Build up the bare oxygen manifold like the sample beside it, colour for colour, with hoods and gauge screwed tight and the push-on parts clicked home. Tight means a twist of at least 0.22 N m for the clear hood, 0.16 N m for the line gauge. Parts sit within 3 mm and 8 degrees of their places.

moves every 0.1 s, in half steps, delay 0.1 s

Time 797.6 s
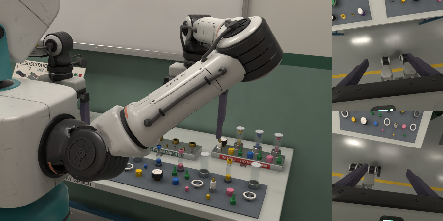C520 R520595469500600500593500464128e535526395 L429611493500600500593500464128e357554510

hold
B504500502
B513500509
B526500517
B539501525
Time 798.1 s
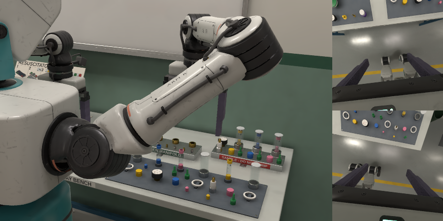C520 R520594476500600500594500466128e537526404 L429610498500600501594500466128e356554514

R500502506 B549502532
B556502537
B560502540
L498500501 B561502540
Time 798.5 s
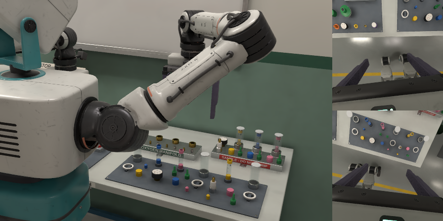C520 R519595511500600500597500477128e543526440 L425611523500600501597500477128e351554530

B560502539
B556502537
B549502533
B539501526
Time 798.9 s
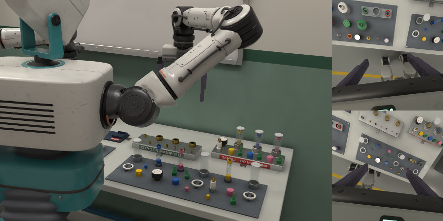C520 R513595547500600500599500488128e546526479 L419611548500600500599500488128e344554546

B527501519
R502498495 L503498496 B515500510
hold
hold
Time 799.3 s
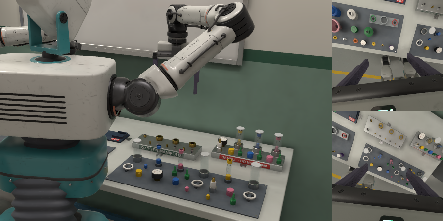C520 R510595558500600499600500492128e545526491 L416611555500600500600500491128e342554551

hold
hold
hold
hold
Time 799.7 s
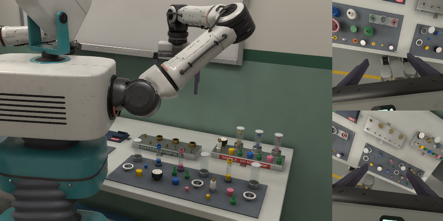C520 R511595557500600500600500492128e546526490 L416611555500600500600500491128e342554550

R500500500
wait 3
R504500498500502500500
R510500497500504500500
R515498495502506499500
